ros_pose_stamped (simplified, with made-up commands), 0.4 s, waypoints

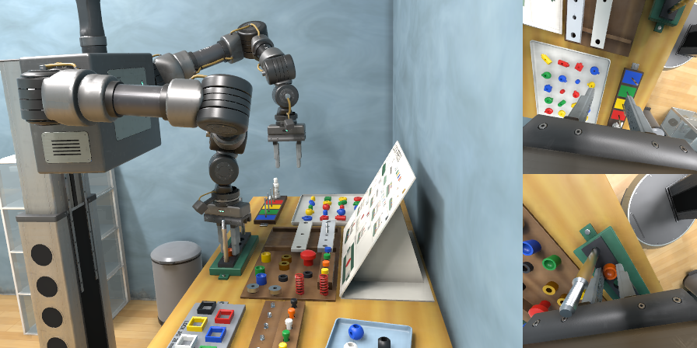R 382 -66 40, 0 0 -100, -94 34 0, 23. L 494 278 182, 0 0 -100, -100 0 0, 54. Base. Camera 687 -1191 502, -18 96 -23, 98 17 -6
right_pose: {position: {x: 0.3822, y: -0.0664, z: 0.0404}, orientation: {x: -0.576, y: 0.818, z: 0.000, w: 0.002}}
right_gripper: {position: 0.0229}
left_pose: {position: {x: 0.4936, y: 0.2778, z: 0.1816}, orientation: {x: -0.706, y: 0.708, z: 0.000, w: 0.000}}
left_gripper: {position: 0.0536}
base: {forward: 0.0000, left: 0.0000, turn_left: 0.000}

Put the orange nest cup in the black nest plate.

right_pose: {position: {x: 0.3829, y: -0.0672, z: 0.0366}, orientation: {x: -0.569, y: 0.822, z: 0.000, w: 0.002}}
right_gripper: {position: 0.0003}
left_pose: {position: {x: 0.4934, y: 0.2779, z: 0.1817}, orientation: {x: -0.703, y: 0.712, z: 0.000, w: 0.003}}
